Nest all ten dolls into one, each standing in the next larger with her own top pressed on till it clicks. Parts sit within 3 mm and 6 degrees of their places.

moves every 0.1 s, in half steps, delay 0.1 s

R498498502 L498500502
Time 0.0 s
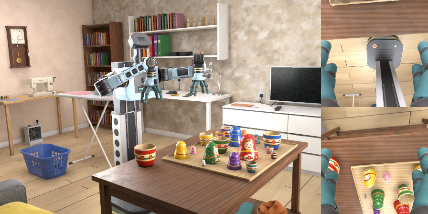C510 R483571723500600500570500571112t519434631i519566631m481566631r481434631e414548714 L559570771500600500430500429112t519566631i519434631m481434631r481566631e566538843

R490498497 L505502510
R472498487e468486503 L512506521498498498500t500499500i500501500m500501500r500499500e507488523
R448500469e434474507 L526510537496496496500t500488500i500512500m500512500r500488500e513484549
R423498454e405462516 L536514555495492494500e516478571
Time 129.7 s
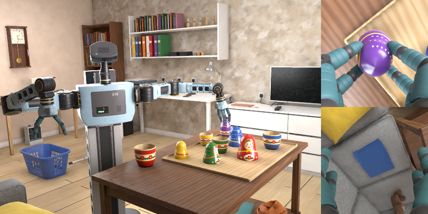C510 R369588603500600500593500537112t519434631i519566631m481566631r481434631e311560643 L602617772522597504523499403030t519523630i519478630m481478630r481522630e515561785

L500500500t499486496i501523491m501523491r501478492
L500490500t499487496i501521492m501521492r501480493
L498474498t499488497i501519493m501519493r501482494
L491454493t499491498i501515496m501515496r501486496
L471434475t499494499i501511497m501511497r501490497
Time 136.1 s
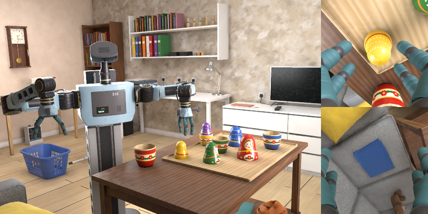C510 R370588603500600500593500537112t519434631i519566631m481566631r481434631e311560643 L529610677501600501526500403060t519538631i519462631m481462631r481538632e538561753

hold
hold
hold
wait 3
L500498504
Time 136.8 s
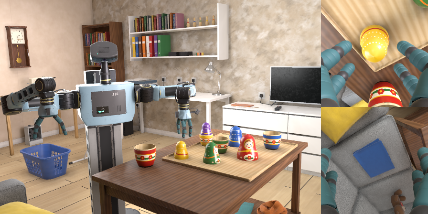C510 R370588603500600500593500537112t519434631i519566631m481566631r481434631e311560643 L527612675500600500526500404060t519538631i519462631m481462631r481538632e539562750

hold
hold
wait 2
L486510497
L473524493
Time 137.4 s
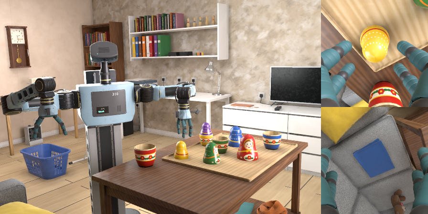C510 R370588603500600500593500537112t519434631i519566631m481566631r481434631e311560643 L527612675500600500526500404060t519538631i519462631m481462631r481538632e539562751

L467544491
L471560493
L482572498
L490576499
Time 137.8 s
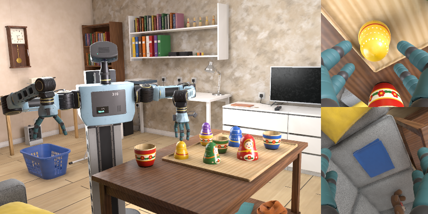C510 R370588603500600500593500537112t519434631i519566631m481566631r481434631e311560643 L523617674500600500526500404060t519538631i519462631m481462631r481538632e540563748

L496564502
L498548502
L498528502
hold
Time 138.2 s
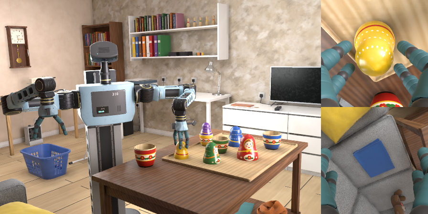C510 R370588603500600500593500537112t519434631i519566631m481566631r481434631e311560643 L522628674500600500526500404060t519538631i519462631m481462631r481538632e540564747

hold
Lt500495500i500505500m500505500r500496500
L500500502
Lr500495500
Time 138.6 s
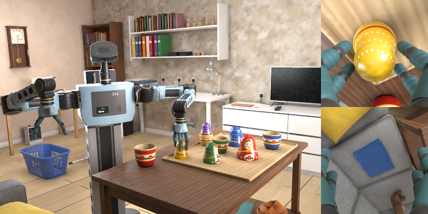C510 R370588603500600500593500537112t519434631i519566631m481566631r481434631e311560643 L522630674500600500526500404059t519537631i519462631m481462631r481537632e540564747

Lt500495500i500505500m500505500r500495500
Lt500495500i500505500m500505500r500495500
Lt500495500i500505500m500505500r500494500
Lt500495500i500506500m500505500r500494500
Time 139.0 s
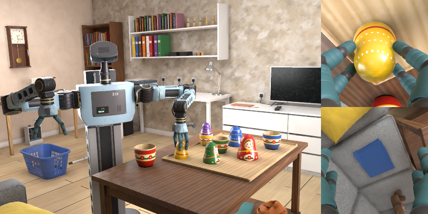C510 R370588603500600500593500537112t519434631i519566631m481566631r481434631e311560643 L522630674500600500526500404047t519531631i519468632m481468631r481532632e540564747

Lt499500500i500502500m500501500r500494500
Lt500494499i500509498m500509498r500491498
Lt500484495i500525492m500526492r500475492
Lt500473490i500539483m500540483r500462483
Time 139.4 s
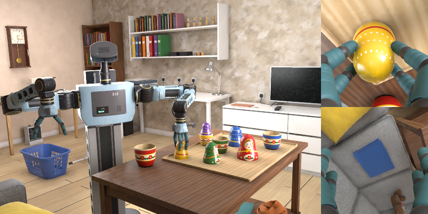C510 R370588603500600500593500537112t519434631i519566631m481566631r481434631e311560643 L522630674500600500526500404043t519529631i519470632m481469632r481529632e540564747

Lt500472489i500542480m500542480r500459480
Lt499474490i500540480r500459479
hold
Lt498476491
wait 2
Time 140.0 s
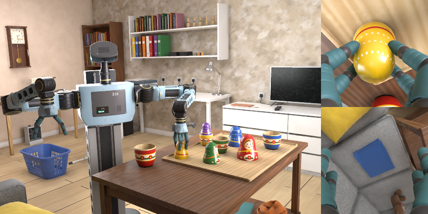C510 R370588603500600500593500537112t519434631i519566631m481566631r481434631e311560643 L522630674500600500526500404036t520525630i519473631m481472631r481527631e540564747

L500492502
L500484502
L500468504
L505452510
L517432524
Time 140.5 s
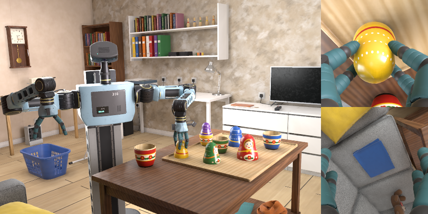C510 R370588603500600500593500537112t519434631i519566631m481566631r481434631e311560643 L522628674500600500526500404036t520525630i519473631m481472631r481527631e540564748

L533414543
L547408561
L558408576e466480582
L568414587
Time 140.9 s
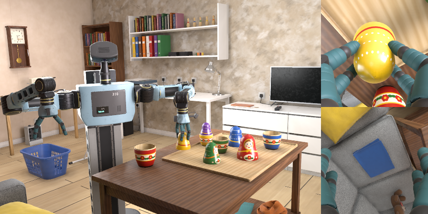C510 R370588603500600500593500537112t519434631i519566631m481566631r481434631e311560643 L526616679500600500526500404036t520525630i519473631m481472631r481527631e538561755

L572420595
L575426601
L577432602
L579436604
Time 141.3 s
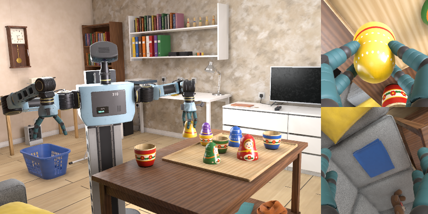C510 R370588603500600500593500537112t519434631i519566631m481566631r481434631e311560643 L537603693500600499526499403035t520525630i519473631m481472631r481527631e530558769

L580440606
L580444608e451472547
L582448608e450454541
L579458602e453446533
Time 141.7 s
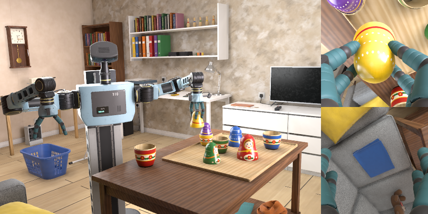C510 R370588603500600500593500537112t519434631i519566631m481566631r481434631e311560643 L550594709500600499526499403035t520525630i519473631m481472631r481527631e522556778

L572468595
L556490575
L540508552
L521514530
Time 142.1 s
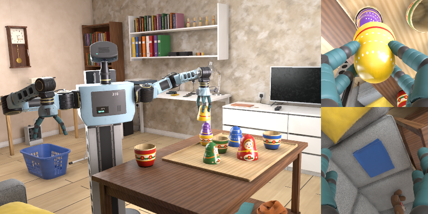C510 R370588603500600500593500537112t519434631i519566631m481566631r481434631e311560643 L561588724499600499526500404035t520525630i519473631m481472631r481527631e516550783

L510510515t499477491i501539481m501541479r501459479
hold
hold
hold
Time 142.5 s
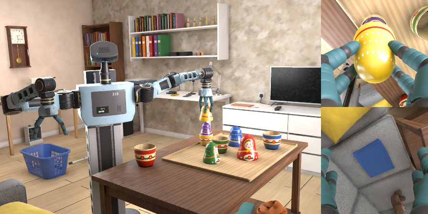C510 R370588603500600500593500537112t519434631i519566631m481566631r481434631e311560643 L564590727500600500526500404035t520525630i519473631m481472631r481527631e515549784

L498520502i501539481m501540480r501459479
L498542502
L498566502
L498578502t498477492i501539481m501541480r501459479
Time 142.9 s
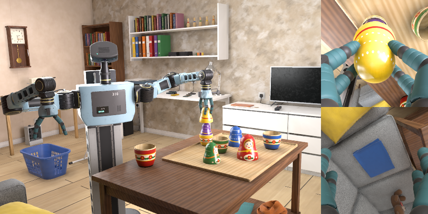C510 R370588603500600500593500537112t519434631i519566631m481566631r481434631e311560643 L564594727500600500526500404035t520525630i519473631m481472631r481527631e514549784

L498582502
L498578502498500500500i501539481m501541480r501459479
L498564502i501539481m501540480r501459479e502510500
L498548502i501539481m501540480r501459479
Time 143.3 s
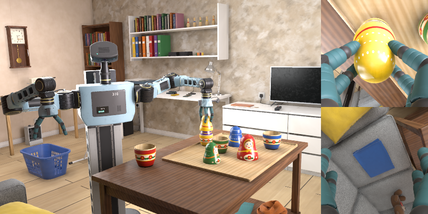C510 R370588603500600500593500537112t519434631i519566631m481566631r481434631e311560643 L564607727500600500526500404035t520525630i519474631m481472631r481527631e514550784

L498532500500500500500i501539481m501540480r501459479
L498520500i501539481m501540480r501459479
L498512500i501539481m501540480r501459479
L498510502i502539481m502540480r502459479
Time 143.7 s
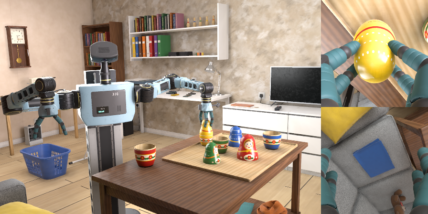C510 R370588603500600500593500537112t519434631i519566631m481566631r481434631e311560643 L564612727499600500526500404035t520525630i519474631m481472631r481527631e514551784

L498508502i502539481m502540480r502459479
L498510502i502539481m502540480r502459479
Li502539481m502540480r502459479
Li502539481m502540480r502459479
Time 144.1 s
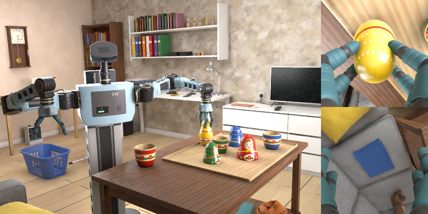C510 R369588603500600500593500537112t519434631i519566631m481566631r481434631e311560643 L564613727499600500526500404035t520525630i519474631m481472631r481527631e514551784

Li502539481m502540480r502459479
Li502539481m502540480r502459479
Li502539481m502540480r502459479
Li502539481m502540480r502459479
L500504502i502539481m502540480r502459479
L500498502i502539481m502540480r502459479
L500482502i502539481m502540480r502459479
L500460500i502539481m502540480r502459479
L503430492i502539481m502540480r502459479
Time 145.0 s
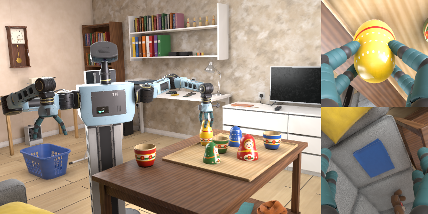C510 R370588603500600500593500537112t519434631i519566631m481566631r481434631e311560643 L564612727499600500526500404035t520525630i519474631m481472631r481527631e514551784

L508402477i502539480m502540480r502459478e519500486
L517388456i502539480m502540480r502459478
L527390429i502539480m502540480r502459478
L538408403i502539481m502540480r502459479
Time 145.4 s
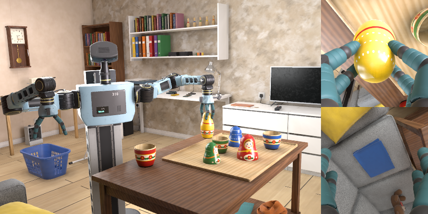C510 R370588603500600500593500537112t519434631i519566631m481566631r481434631e311560643 L566598723500600500526500404035t520525630i519474631m481472631r481527631e517550782

L546432383t498478492i502539481m502540480r502460479
L549456372i502539480m502540480r502460478
L549476370i503539480m502540480r502460478
L542494385i503539480m503540480r503460478
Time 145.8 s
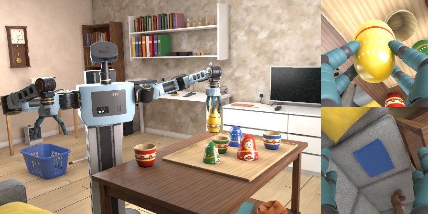C510 R370588603500600500593500537112t519434631i519566631m481566631r481434631e311560643 L574587705499600500526501403035t520525630i519474631m481472631r481527631e530553768

L531512412i503539481m503540480r503460479
L520518444i503539481m503540480r503460479
L509514471i503539481m503540480r503460479
Li503539481m503540480r503460479
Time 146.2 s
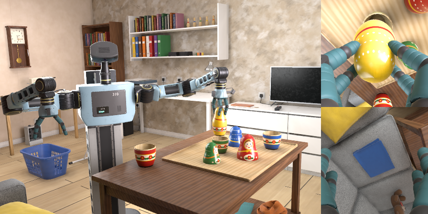C510 R370588603500600500593500537112t519434631i519566631m481566631r481434631e311560643 L579588692498600500526501404035t520525630i519474631m481472631r481527631e539559752

Li503539481m503540480r503460479
Li503539481m503540480r503460479
L498498500500500498500i503539481m503540480r503460479
Li503539481m503540480r503460479
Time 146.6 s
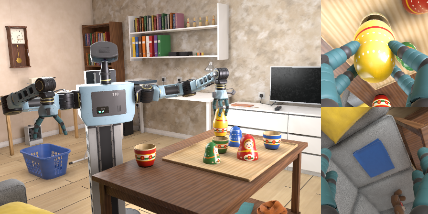C510 R370588603500600500593500537112t519434631i519566631m481566631r481434631e311560643 L579589691499600500526500404035t520525630i519474631m481472631r481527631e539560750

Li503539481m503540480r503460479
Li503539481m503540480r503460479
L498500502i503539481m503540480r503460479
L498514502i503539481m503540480r503460479
L498530502i503539481m503540480r503460479
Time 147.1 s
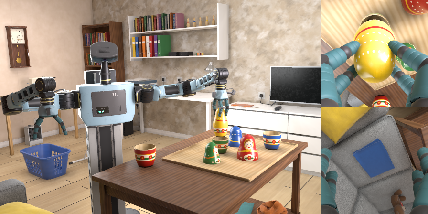C510 R370588603500600500593500537112t519434631i519566631m481566631r481434631e311560643 L579589691500600500526500404035t520525630i519474631m481472631r481527631e539560750

L498546502i503539481m503540480r503460479
L498556500i503539481m503540480r503460479
L498562500i503539481m503540480r503460479
L498564502t498478493i503539481m503540480r503460479
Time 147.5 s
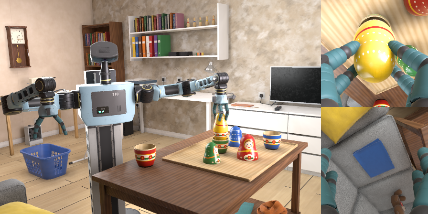C510 R370588603500600500593500537112t519434631i519566631m481566631r481434631e311560643 L580597690500600500526500404035t520525630i519474631m481472631r481527631e538559752

L498564502i503539481m503540480r503460479
L496560502i503539481m503540480r503460479
L496550502i503539480m503540479r503460478
L498538502i503539480m503540479r503460478
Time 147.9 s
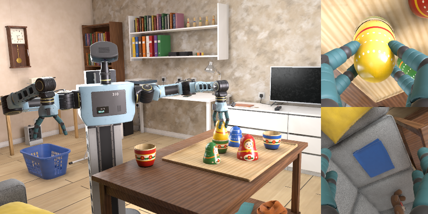C510 R370588603500600500593500537112t519434631i519566631m481566631r481434631e311560643 L580607690500600500526500404035t520525630i519474631m481473631r481527631e538559754

L498526500i503539480m503540479r503460478
L498518502t498483494i502531487m502531487r502468486
Lt499494499i501511497m501511497r501488497
L498504502t500501500i500499500m500499500r500501500
